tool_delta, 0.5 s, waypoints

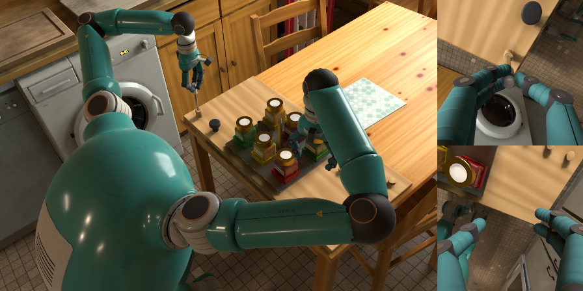R 156 793 680, 0 100 0, 89 0 -45, 66, tips 0 -42 145, 12 41 147, -12 41 147. L -178 846 1082, -1 100 0, -48 -1 -88, 5, tips 0 13 145, 12 -6 145, -12 -11 146. Base. Camera 1747, -8 73 68, 99 11 0

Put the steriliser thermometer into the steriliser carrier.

R500500500500500500501t500500500i500500500m500500500 L594497456501500500495t500494497i500504498m500508497 B500500500
